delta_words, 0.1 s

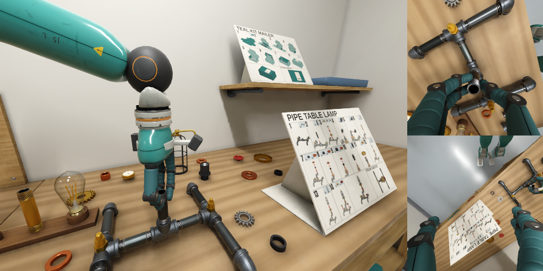R 293 -170 196, 0 100 0, -97 0 25, 126, tips 0 -75 146, 12 74 147, -12 74 147. L -84 198 266, 1 100 2, -5 2 -100, 10, tips 0 14 145, 12 -12 146, -12 -13 147. Base. Head 14 15. Camera 310, 0 25 97, 100 0 0

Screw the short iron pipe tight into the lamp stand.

R right 0 L left 1 up 1 away 1 cw 25 close 10t500476487i500519491m500520491 B500500500
